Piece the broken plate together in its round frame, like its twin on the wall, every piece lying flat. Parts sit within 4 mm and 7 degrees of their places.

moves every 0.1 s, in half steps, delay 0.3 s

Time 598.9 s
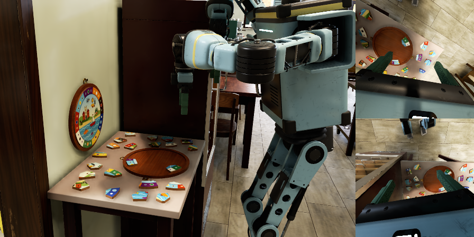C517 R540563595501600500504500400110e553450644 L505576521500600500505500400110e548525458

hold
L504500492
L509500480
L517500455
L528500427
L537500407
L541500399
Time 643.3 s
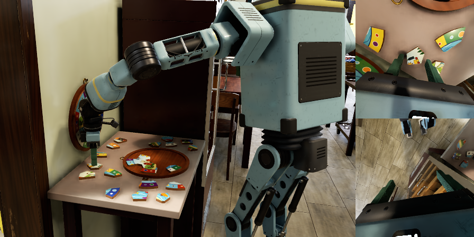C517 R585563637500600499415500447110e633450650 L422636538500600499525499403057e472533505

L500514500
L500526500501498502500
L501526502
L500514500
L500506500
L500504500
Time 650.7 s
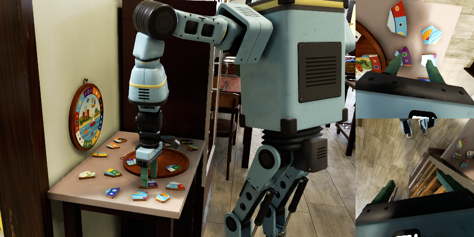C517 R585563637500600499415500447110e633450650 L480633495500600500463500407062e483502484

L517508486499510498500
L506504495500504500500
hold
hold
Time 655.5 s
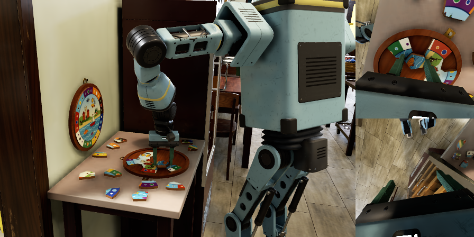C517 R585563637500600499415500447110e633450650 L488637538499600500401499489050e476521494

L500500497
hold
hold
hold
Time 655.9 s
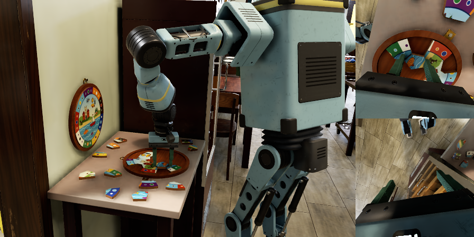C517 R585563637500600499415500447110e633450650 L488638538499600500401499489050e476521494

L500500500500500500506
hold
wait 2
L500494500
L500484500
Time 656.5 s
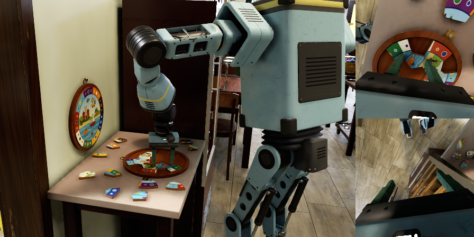C517 R585563637500600499415500447110e633450650 L488638538499600500401499489056e476521494

L494478505500498500497
L481478515500492500500
L463486533502482499500
L438494554503472500500
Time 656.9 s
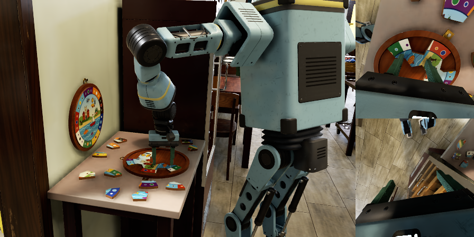C517 R585563637500600499415500447110e633450650 L488635538499600500401499488054e476519492

L422500569503466500500
L413500577503464500500
L411500578501464502500
L411500578503464503500e481530552
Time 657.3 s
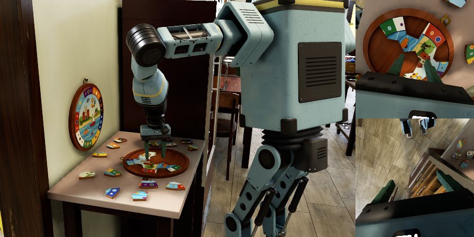C517 R585563637500600499415500447110e633450650 L478633547499600501404499473053e475520494

L410500579503464503500e480528561
L407498579503464503500e482530566
L411502578501464502500
L410502579503464503500
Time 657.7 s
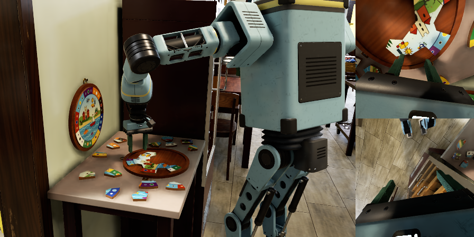C517 R585562637500600500415500447110e633450650 L455633567498600503417500444053e470529508

L419508569503466503500
L436514555503470503500
L454516538501476504500
L472512523500486503500
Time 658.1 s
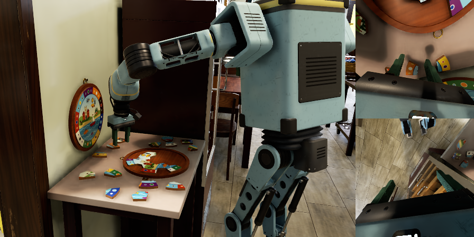C517 R585563637500600499415500447110e633450650 L436634584496600504435500424053e468537524

L488506510500494503500
hold
L499502498500500500500
hold
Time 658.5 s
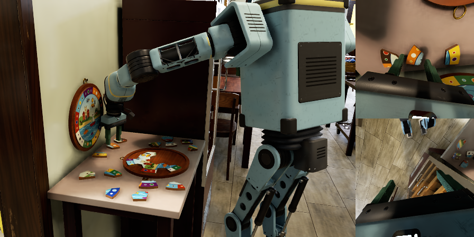C517 R585563637500600499415500447110e633450650 L430636590494600503445499416053e469541533

hold
hold
hold
hold
L500512500
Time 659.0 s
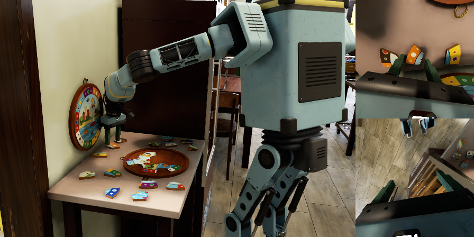C517 R585563637500600499415500447110e633450650 L429636590494600503445499416053e469542533

L501522502
L501520502
L500514500
hold
L500504500500500500486
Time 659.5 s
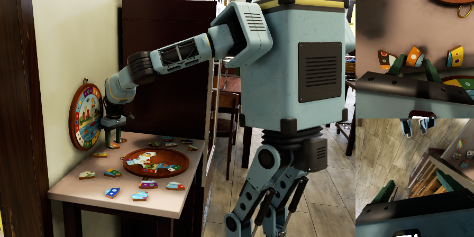C517 R585563637500600499415500447110e633450650 L429640590494600503445499416053e470544535

hold
hold
hold
L500498500
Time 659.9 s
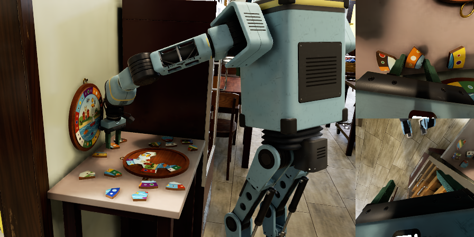C517 R585563637500600499415500447110e633450650 L429641590494600503445499416041e470544535

L500488500
L502476499501498502500
L509470495501488502500
L517470489500474500500e492474475
L532480482499454498500e494476471
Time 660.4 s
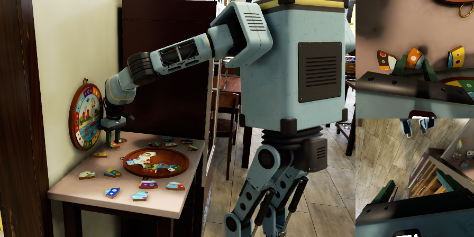C517 R585563637500600499415500447110e633450650 L430638590493600504446499416041e469543534

L548492473500436500500e498482463
L559500467502428499500e501486460
L560500466502424499500
L562502465499424498500
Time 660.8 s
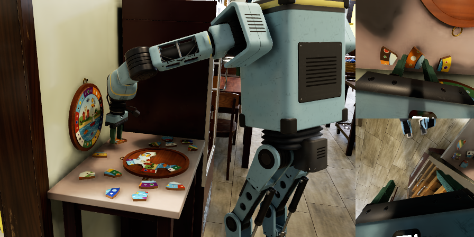C517 R585563637500600499415500447110e633450650 L437634586492600501477499403041e468538527

L563500466500424500500
L561498468500424500500
L560500466502426499500
L551504471502432499500
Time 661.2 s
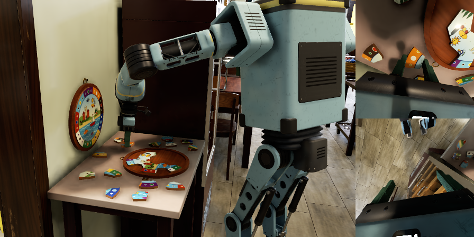C517 R585563637500600499415500447110e633450650 L450634578493600497534500406041e469536518

L539508478500440500500
L524508488499458498500
L512508495499478498500
L506504498
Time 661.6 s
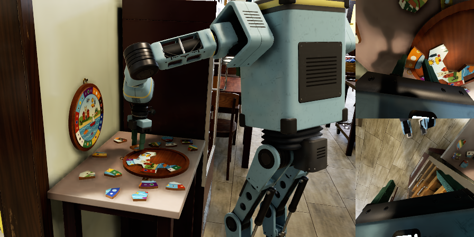C517 R585563637500600499415500447110e633450650 L461635572495600495576501435041e470535513

hold
L500500500
hold
hold
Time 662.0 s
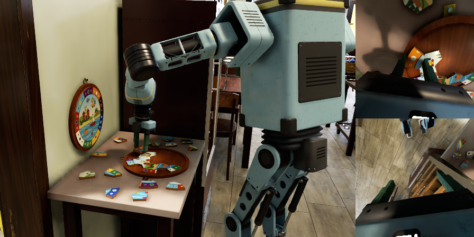C517 R585563637500600499415500447110e633450650 L463636571496600494582500442041e470535513

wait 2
L500500500
L500504500
L500506500501500502500
L500508500
L502506499
L503506497
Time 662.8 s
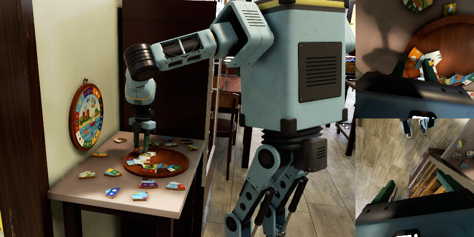C517 R585563637500600499415500447110e633450650 L463636571496600494582500442041e470536513

hold
hold
hold
hold
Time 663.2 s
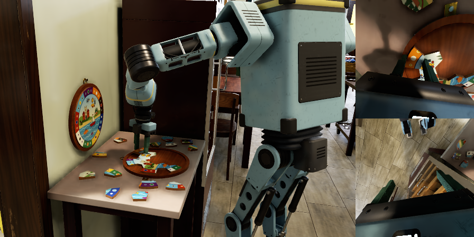C517 R585563637500600499415500447110e633450650 L463638571495600494582501442041e470536513

L500500500500500500505
hold
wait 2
L500494500
L500484500
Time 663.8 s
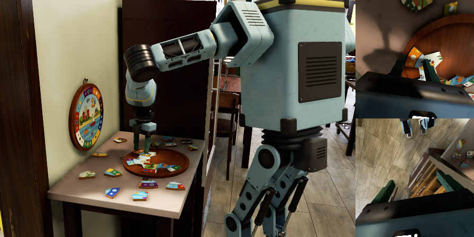C517 R585563637500600499415500447110e633450650 L463638571495600494582501442046e470536513

L507478502500506500518
L519478508500518500500
L541486518502536499500e497494505
L567494528502558496500e494502515
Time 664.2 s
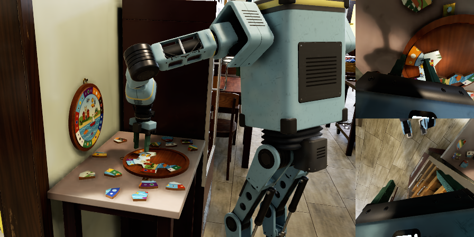C517 R585563637500600499415500447110e633450650 L464635571495600494581501441052e470535512

L587498537502570496500
L597500539500574497500
L601498541500576497500
L604502539500576497500
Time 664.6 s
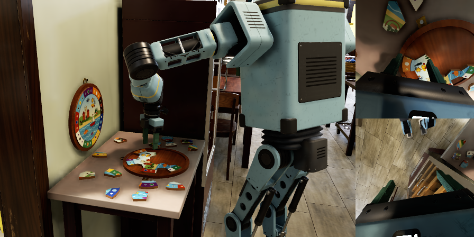C517 R585563637500600499415500447110e633450650 L478633577495600497551500414064e470536515

L603502540502574496500e503532557
L601502541499574496500e503532567
L589508536499570496500e508534569
L575516529499564496500e511532561
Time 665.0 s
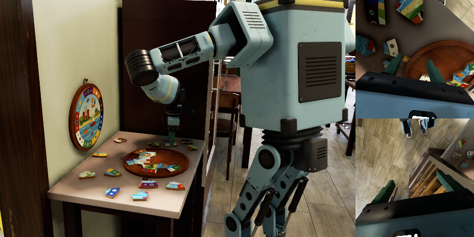C517 R585563637500600499415500447110e633450650 L501633585497600500495500400064e470543525

L551514521499548498500e510522546
L529510510500530500500
L514508504500514500500
hold
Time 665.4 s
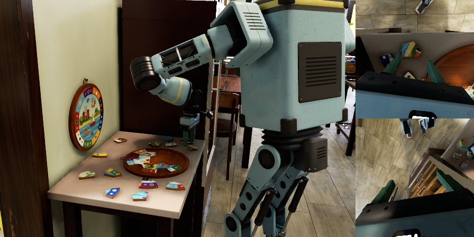C517 R585562637500600500415500447110e633449650 L517635592499600500450499414064e472549539

hold
L499500498499500498500
hold
L500500500
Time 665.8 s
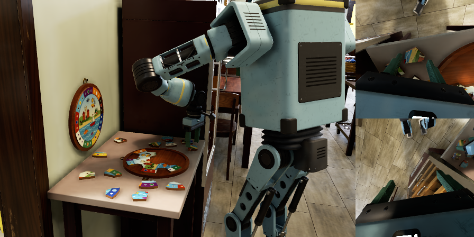C517 R585563637500600499415500447110e633450650 L519636593499600500444499417064e472550540

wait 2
L500512500
L500522500
L500520500
L500514500
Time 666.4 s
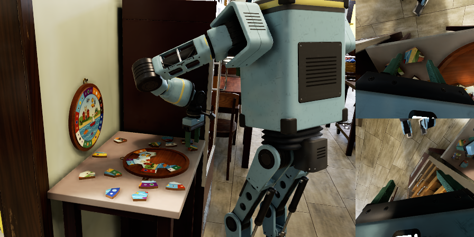C517 R585563637500600499415500447110e633450650 L519636592499600499444499417064e472550540

L500508500
L500504500500498500486
hold
hold
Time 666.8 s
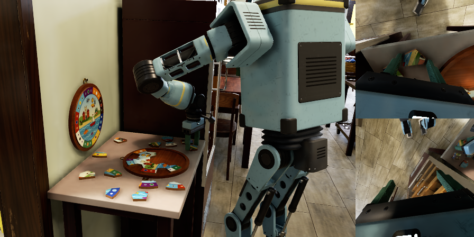C517 R585563637500600499415500447110e633450650 L519641592499600499444499417064e473552541

hold
L500498500
L500488500
L499476498500502500500
L491470489500510500500
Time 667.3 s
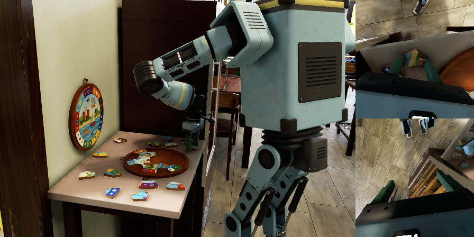C517 R585563637500600499415500447110e633450650 L519641592499600499445499417053e474552541

L481470477500518500500
L463480455500534500500
L447492435500548500500
L437498427502552499500e488444422
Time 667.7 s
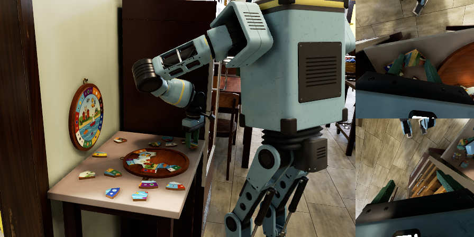C517 R585563637500600499415500447110e633450650 L517636591499600499440499420053e471548537

L434500423500554500500
L434500420500554500500
L434500420500554500500
L431500419498554501500
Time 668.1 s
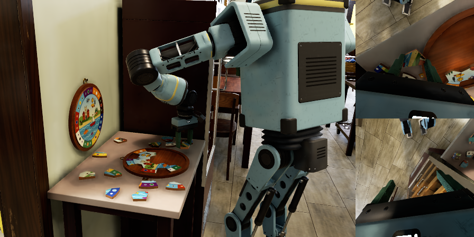C517 R585563637500600499415500447110e633450650 L505634577500600500416500446053e469537520

L434500423498554501500
L445504434500550500500
L458508449500544500500
L473508468498530501500
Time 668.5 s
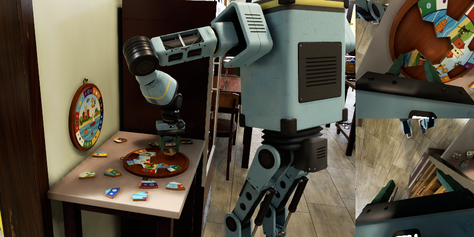C517 R585563637500600499415500447110e633450650 L490634559500600500401500484053e472527503

L487506485498516501500
L495504494
L499502498500502500500
L500500500
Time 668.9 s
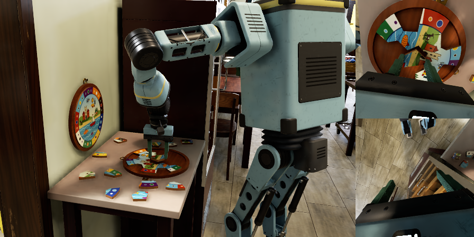C517 R585563637500600499415500447110e633450650 L482635549499600500401499512053e474523498

hold
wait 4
L501502502500502500500
L501506502
L500506500
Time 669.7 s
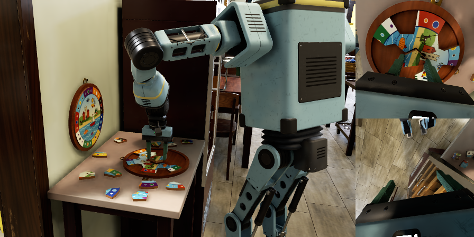C517 R585563637500600499415500447110e633450650 L482636549499600500401499514053e474523498

L500506500
L500508500
L500506497
L499502496
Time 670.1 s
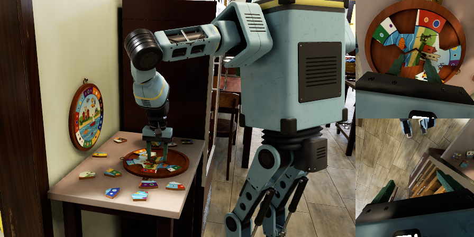C517 R585563637500600499415500447110e633450650 L482637549499600500401499515053e473524499

hold
L499502498
hold
hold
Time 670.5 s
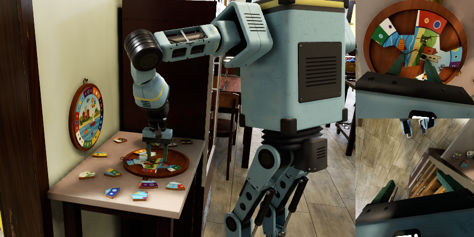C517 R585563637500600499415500447110e633450650 L482638548499600500401499515053e473525499

hold
L500500500500500500505
hold
hold
hold
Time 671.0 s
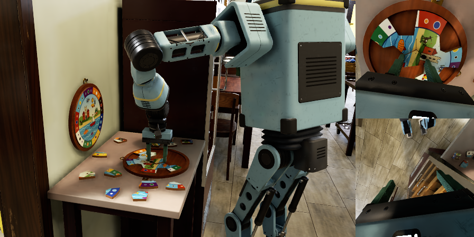C517 R585563637500600499415500447110e633450650 L482638548499600500401499515053e473525499

L500492500
L500482500
L499478493500500500517
L499480480
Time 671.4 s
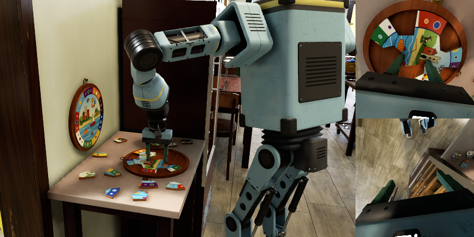C517 R585563637500600499415500447110e633450650 L482638548499600499401499515058e473525499

L497486458
L494494433
L494500414502502499500
L495500403e535464451
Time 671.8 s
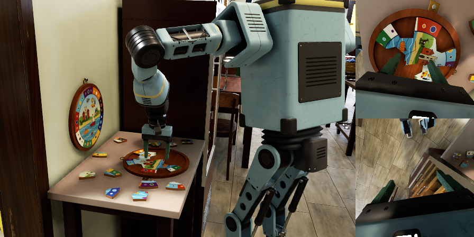C517 R585563637500600499415500447110e633450650 L481633545499600500401499515075e475522495

L493500400e537466451
L491502401
L493506410
L496514426
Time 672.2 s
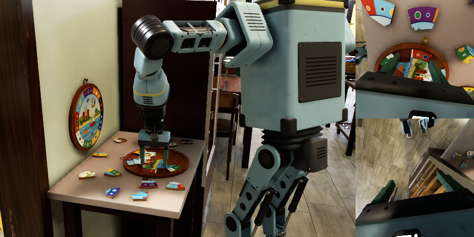C517 R585563637500600499415500447110e633450650 L480633523500600500401500516075e483512483

L496516451
L497512471
L499506486
hold
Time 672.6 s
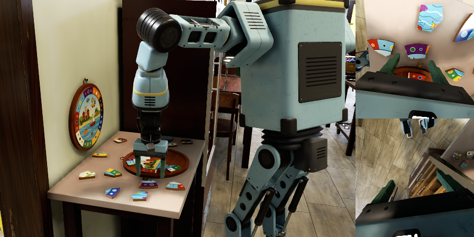C517 R585563637500600499415500447110e633450650 L478635506500600500401500515075e486509480

hold
hold
hold
hold
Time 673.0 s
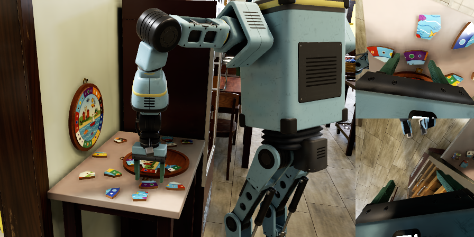C517 R585563637500600499415500447110e633450650 L478636505500600500401500516075e486509480

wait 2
L500512500500502500500
L500522500
L500520503
L501514502
hold
L500502500498500501486
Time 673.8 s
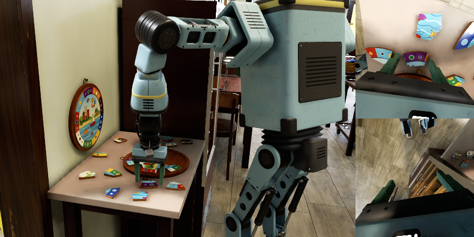C517 R585563637500600499415500447110e633450650 L478639505500600500401500517075e484511482

L500502500
hold
hold
L500500500
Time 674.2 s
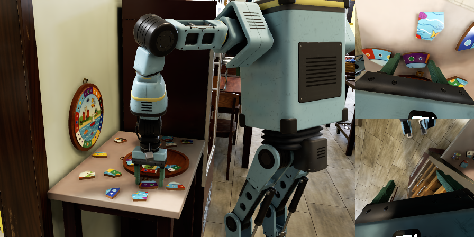C517 R585563637500600499415500447110e633450650 L478640505499600500401499516066e483512482

L500490500
L500478503500502500500
L502470512500512500500
L504468527500526500500
L505480556502550499500
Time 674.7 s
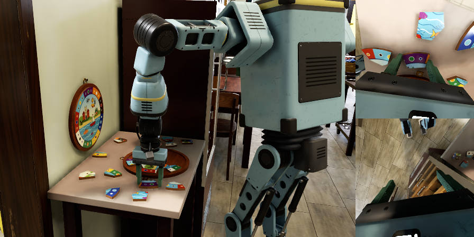C517 R585563637500600499415500447110e633450650 L478640505499600499401499516063e484512482

L504492577500570500500
L497500591500578500500
L491500593500578500500
L481500591500578500500
